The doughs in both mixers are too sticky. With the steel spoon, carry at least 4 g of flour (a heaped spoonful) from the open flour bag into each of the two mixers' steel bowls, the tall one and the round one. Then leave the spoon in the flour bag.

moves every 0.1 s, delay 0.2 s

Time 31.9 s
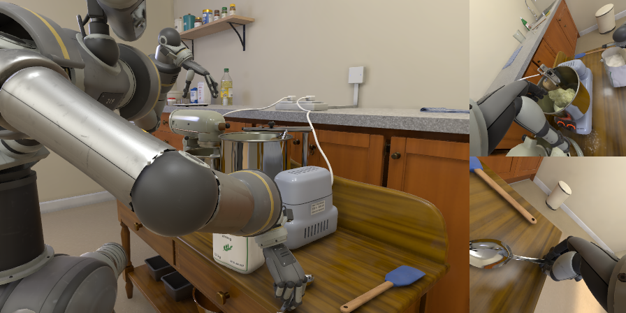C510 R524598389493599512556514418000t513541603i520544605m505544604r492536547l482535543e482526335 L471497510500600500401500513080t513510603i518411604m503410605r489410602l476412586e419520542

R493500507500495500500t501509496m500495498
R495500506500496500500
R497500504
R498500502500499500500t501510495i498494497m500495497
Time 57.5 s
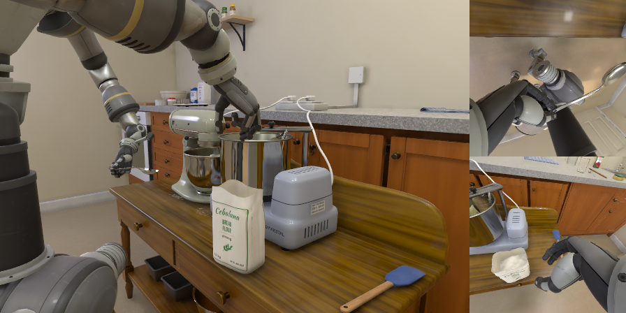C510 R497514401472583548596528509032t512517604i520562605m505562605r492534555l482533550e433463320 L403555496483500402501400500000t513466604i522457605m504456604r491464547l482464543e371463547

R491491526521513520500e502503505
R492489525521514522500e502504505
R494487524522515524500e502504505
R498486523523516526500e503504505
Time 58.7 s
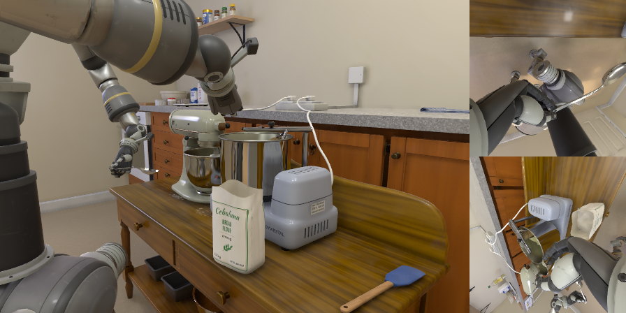C510 R499494429506470595520594528032t512517604i520562605m505562605r492534555l482533550e436469328 L403555495483500402500400500000t513466604i522457605m504456604r491464547l482464543e371463547

R525500498522520539500e502505507
R524506496521520539500e502506507
R523511494520519540500e502506507
R522515493520518540500e502505507
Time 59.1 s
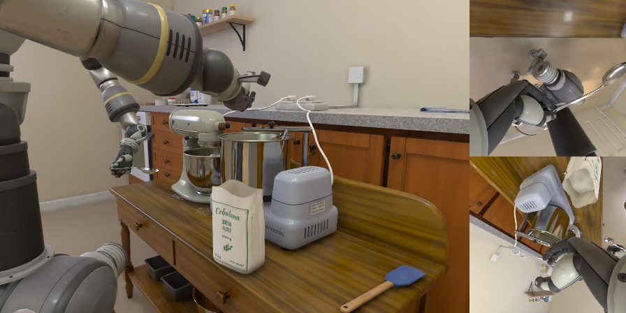C510 R511493428554459574481579558032t512517604i520562605m505562605r492534555l482533550e437471331 L403555496483500402500400500000t513466604i522457605m504456604r491464547l482464543e371463547

R519519492520518539500e501505507
R516523492519518539500e501505507
R512525493519518539500e501504507
R509528494518517539500
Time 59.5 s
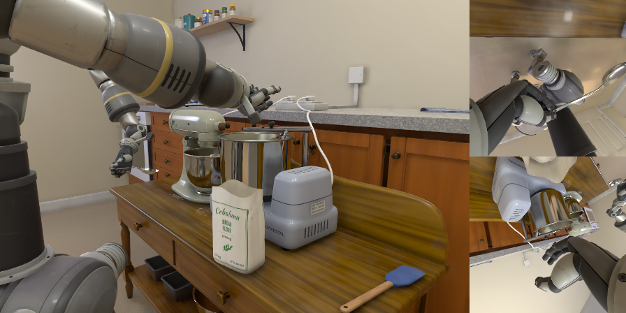C510 R522501424588484545464540584032t512517604i520562605m505562605r492534555l482533550e438473334 L403555496483500402500400500000t513466604i522457605m504456604r491464547l482464543e371463547

R505530494517516539500
R502532495516517538500
R498532496515517538500
R495531498514516538500
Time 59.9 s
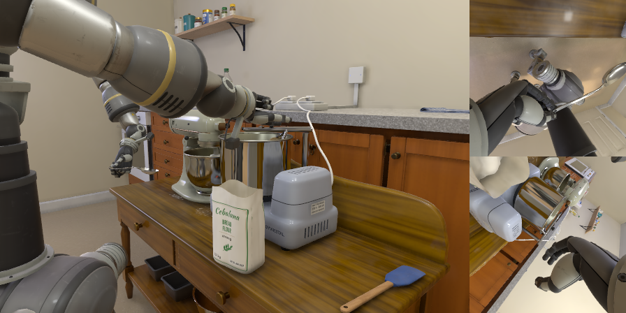C510 R525515421593530522477497597032t512517604i520562605m505562605r492534555l482533550e438475337 L403555496483500402500400500000t513466604i522457605m504456604r491464547l482464543e371463547

R492529499513516537500e503502507 Lt502478490
R487529500511516537500e501505507
R483528501509515536500e502503507
R483523502508515535500e504499507
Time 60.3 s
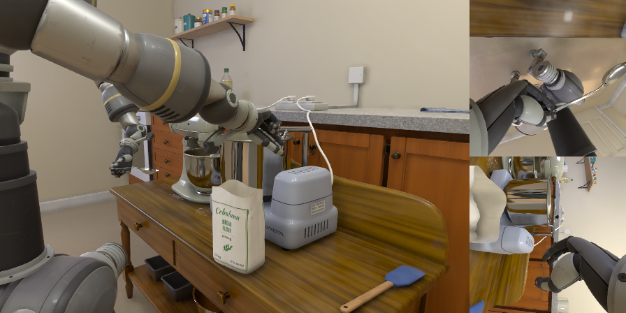C510 R521531419567573513511473596032t512517604i520562605m505562605r492534555l482533550e439476340 L403555496483500402501400500000t513466604i522457605m504456604r491464547l482464543e371463547

R481520503507514533500e503500507
R480516503505513531500e503499506
R480513503504511529500e503499506
R482510503503510525500e503499506
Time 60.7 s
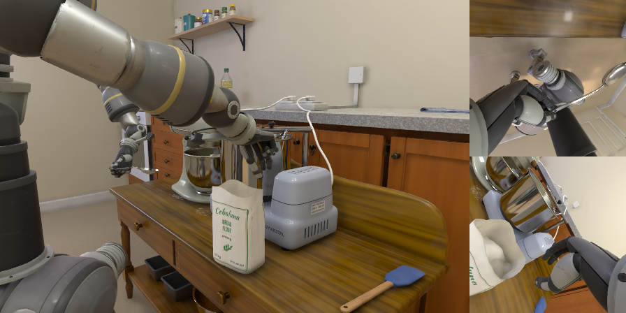C510 R512541420525596513545477586032t512517604i520562605m505562605r492534555l482533550e441476343 L403555496483500402500400500000t513466604i522457605m504456604r491464547l482464543e371463547

R484507503502508521500e502499505
R486504502501506517500e502499504
R489503502501505513500e502499503
R492502502501504509500
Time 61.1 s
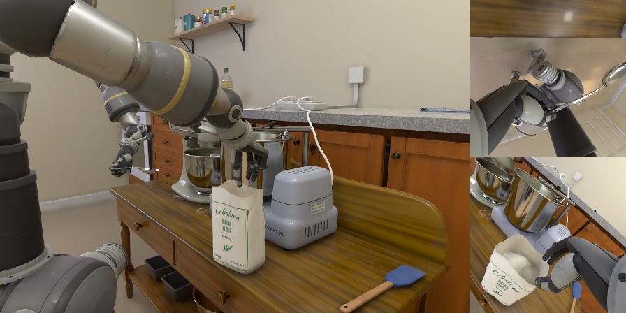C510 R503545422492598516562493578032t512517604i520562605m505562605r492534555l482533550e442475345 L403555496483500402500400500000t513466604i522457605m504456604r491464547l482464543e371463547

R495501501500502506500
hold
hold
hold
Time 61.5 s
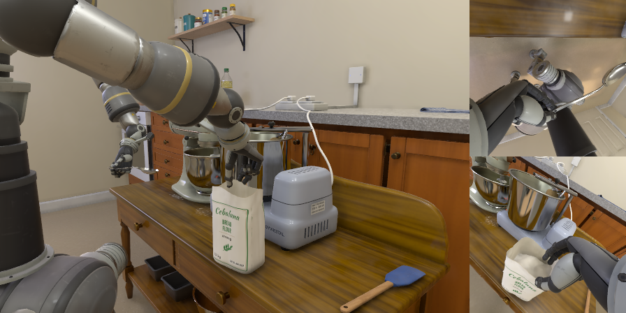C510 R500546422480597517566500575032t512517604i520562605m505562605r492534555l482533550e442475346 L403555496483500402500400500000t513466604i522457605m504456604r491464547l482464543e371463547

R500504500t500502500i500498500m500497500
R500510500t500503500i500499500m500498500
R500516501t501509499i499497500m500496499r500500499l501500498
R500520500501500499500t500501500i500498500m500499500r500500501l501500500
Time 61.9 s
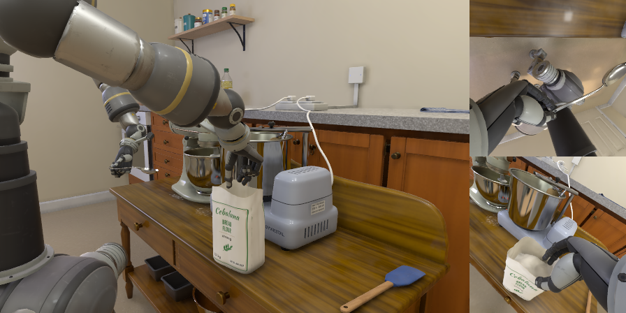C510 R500548422480597517566500575029t512519604i520560605m505560605r492534555l482533550e442476347 L403555496483500402500400500000t513466604i522457605m504456604r491464547l482464543e371463547

R500521500t500504499i500498500m500497499r499500500
R500520500t500497500m500501500r500500501
R501516500
R500511500
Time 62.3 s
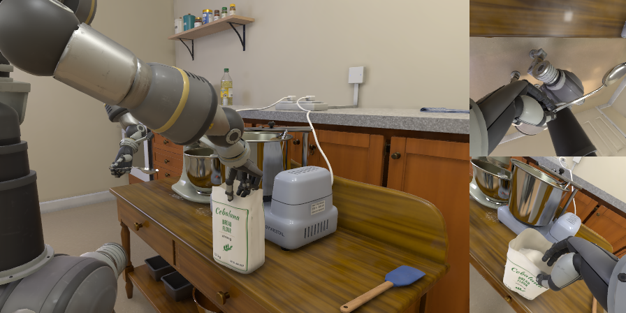C510 R500556422481597518566499575022t513523604i520558605m505558604r491534555l482533550e440482351 L403555495483500402500400500000t513466604i522457605m504456604r491464547l482464543e371463547

R500506500i500501500
hold
hold
hold
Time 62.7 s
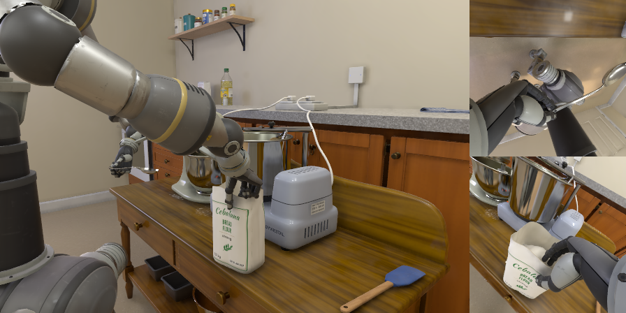C510 R500559423481597518566499575026t513520604i520559605m505559605r492534556l482533550e439484353 L403555496483500402500400500000t513466604i522457605m504456604r491464547l482464543e371463547

hold
hold
R500500499499501501500t500501500i500499500m500499500
Rt500504500i500496500m500496500
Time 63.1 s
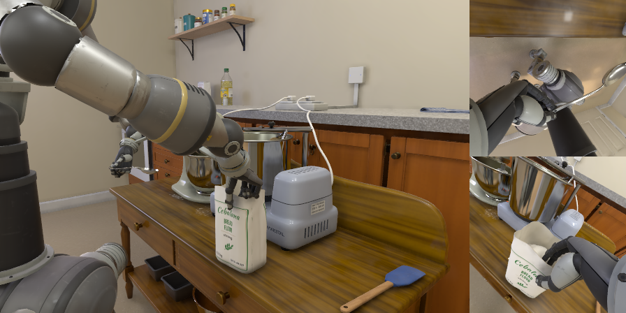C510 R500559423481597518566499575026t513520604i520559605m505559605r492534556l482533550e439483353 L403555496483500402500400500000t513466604i522457605m504456604r491464547l482464543e371463547

R501500499
Ri500496500m500496500
Rt500503500i500496500m500496500
Ri500496500m500496500
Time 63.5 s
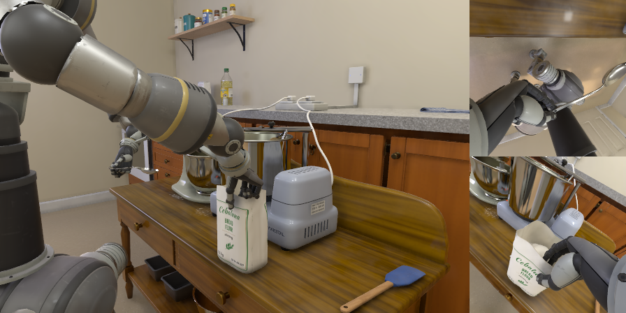C510 R500559422481597517567500574019t513524604i520555605m505555605r492534556l482533550e440483353 L403555496483500402500400500000t513466604i522457605m504456604r491464547l482464543e371463547

Rt500503500i500496500m500496500
Rt500503500i500496500m500496500
Rt499503500i500496500m500496500
Rt499503500i500496500m500496500
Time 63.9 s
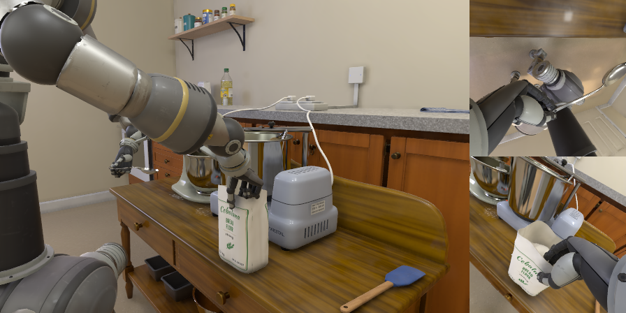C510 R500559422481597517567500574011t513527604i520551605m505550605r492534556l482533550e440483353 L403555496483500402500400500000t513466604i522457605m504456604r491464547l482464543e371463547

Rt500503500i500495500m500496500
Rt500504500i500495500m500496500
Ri499500500m500496501
Rt500504500m500496500
